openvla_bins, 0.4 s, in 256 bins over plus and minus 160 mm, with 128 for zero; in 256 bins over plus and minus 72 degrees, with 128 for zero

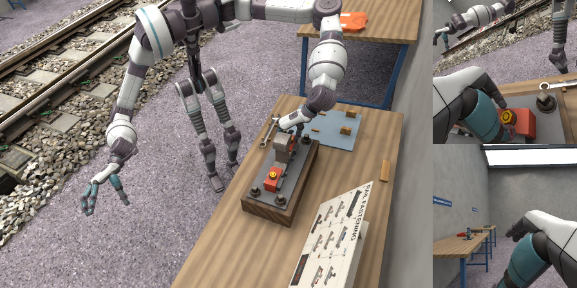R -411 236 1049, 25 96 -14, -70 8 -71, 119, tips 21 -14 152, 30 130 154, 6 130 155. L 329 -27 1240, 18 67 72, 98 -12 -13, 22, tips 21 -28 153, 22 -88 155, 9 -54 93. Base. Camera 1112, -17 -68 -71

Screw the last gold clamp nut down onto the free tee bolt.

128 128 128 128 128 128 255 128 128 128 128 128 128 128 128 128 128 129 127 117 86 84 48 128 128 128 128 128 128 128 128 128 128 128 128
